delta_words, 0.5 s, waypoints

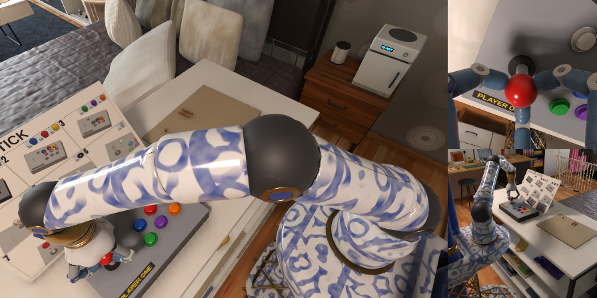R -242 599 159, 0 100 -1, 61 1 79, 30, tips 0 -25 132, 20 11 132, -19 12 132. Base. Camera 1505, 2 79 62, 100 -3 0

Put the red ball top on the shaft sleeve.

R right 0 cw 14 open 6t500497500i503502500m498502500 B500500500
